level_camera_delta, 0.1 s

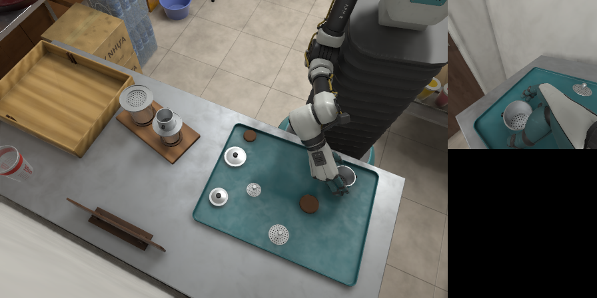R 354 875 354, 66 75 -4, -7 0 -100, 82, tips 15 -2 124, 24 95 126, 7 95 126, -10 40 66, -22 39 60. Base. Camera 943, 0 89 45, 100 0 0

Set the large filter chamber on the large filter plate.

R502508500500500500499t500500500i500500500m500500500r500499500l501500499 B500500500
